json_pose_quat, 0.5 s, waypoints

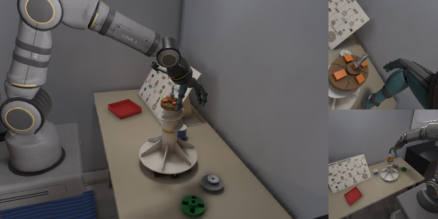R 526 16 273, 0 -1 -100, 97 26 -1, 81, tips 13 -11 103, 18 89 104, 3 90 105. Base. Camera 193 -678 657, 30 83 -47, 95 -31 5
{"arm": {"position": [0.526, 0.016, 0.273], "rotation": [0.000, 0.609, 0.793, -0.004], "gripper": 0.081, "thumb": [0.013, -0.011, 0.103], "index": [0.018, 0.089, 0.104], "middle": [0.003, 0.090, 0.105]}, "base": [0.000, 0.000, 0.000]}

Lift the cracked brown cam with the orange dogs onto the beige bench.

{"arm": {"position": [0.499, 0.057, 0.317], "rotation": [0.001, 0.861, 0.509, 0.000], "middle": [0.003, 0.089, 0.106]}}
